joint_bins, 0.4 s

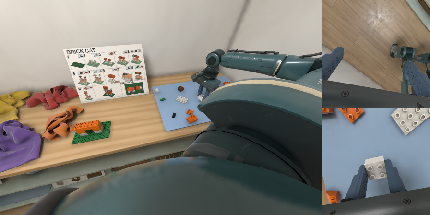R joints 78 109 -88 110 91 -80 -77, 263 -547 70, 0 0 -100, 98 -21 0, 31. L joints 19 103 -6 108 106 -99 16, 336 469 225, 0 0 -100, 0 -100 0, 110. Torso joints 356. Base. Head -44 46. Camera 87 -56 465, 50 -48 -72, -69 -72 0

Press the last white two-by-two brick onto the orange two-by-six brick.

134 105 140 154 126 111 186 2 127 128 130 128 128 127 128 255 127 128 128 128 128 128
